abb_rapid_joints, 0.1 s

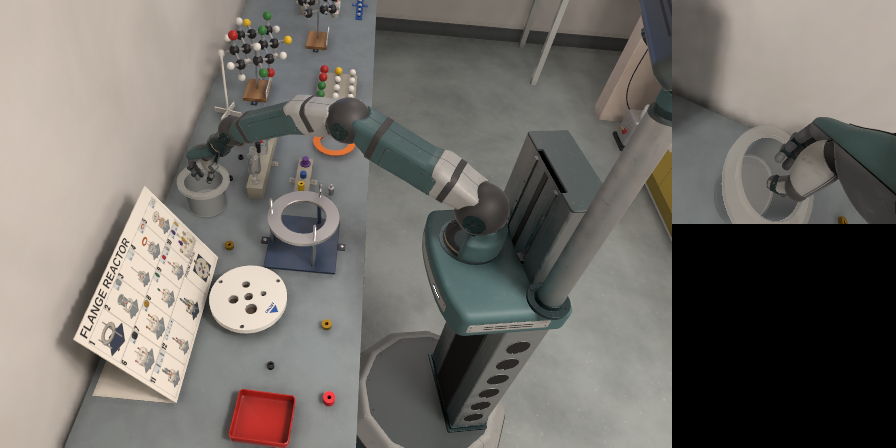R joints 34 67 56 20 0, 698 -414 117, 0 -1 -100, 83 -56 0, 19, tips 14 30 124, 21 64 125, 4 64 125. Torso joints 700. Base. Camera 496 721 1173, -11 -66 -74, -99 11 5
MoveAbsJ [34.1,66.6,55.9,20.2,-0.4], vmax, fine, tool0;
g_MoveTo 19.4;
Set_thumb [14.5,29.6,124.4];
Set_index [21.0,64.1,125.3];
Set_middle [4.1,63.9,125.5];
Set_torso [700.2];
Set_base [0.0,0.0,0.0];

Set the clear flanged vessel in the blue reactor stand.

MoveAbsJ [34.1,70.8,53.9,17.9,-0.4], vmax, fine, tool0;
g_MoveTo 19.2;
Set_thumb [14.6,29.4,124.4];
Set_index [21.1,63.9,125.4];
Set_middle [4.2,64.1,125.6];
Set_base [-0.1,0.0,0.0];
